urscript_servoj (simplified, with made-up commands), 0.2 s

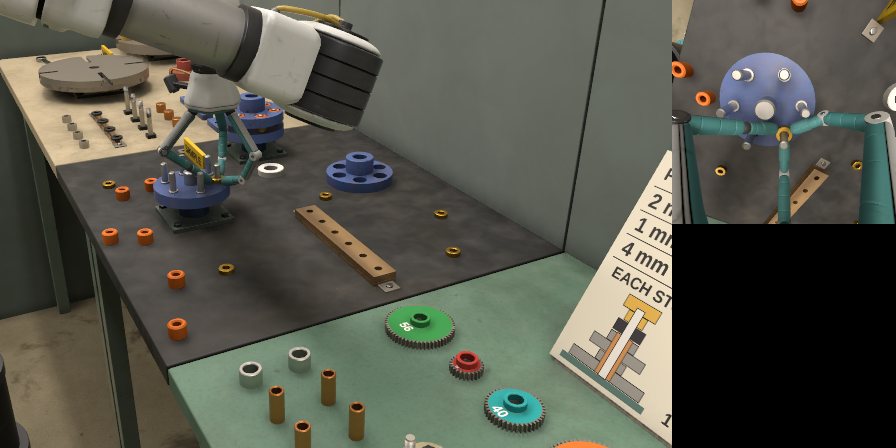R joints 64 28 -85 118 66 -94 105, 447 -9 39, -1 0 -100, 96 -28 -1, 18, tips 0 -15 166, 14 8 166, -13 8 167. Torso joints 437. Base. Camera -199 -910 524, 64 63 -44, 70 -71 1
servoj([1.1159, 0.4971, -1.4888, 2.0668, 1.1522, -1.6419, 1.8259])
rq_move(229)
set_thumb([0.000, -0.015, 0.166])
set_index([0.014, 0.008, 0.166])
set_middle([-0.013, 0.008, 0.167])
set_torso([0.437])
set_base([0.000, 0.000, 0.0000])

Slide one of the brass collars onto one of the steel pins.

rq_move(227)
set_thumb([0.000, -0.016, 0.166])
set_index([0.015, 0.008, 0.166])
set_middle([-0.014, 0.008, 0.167])
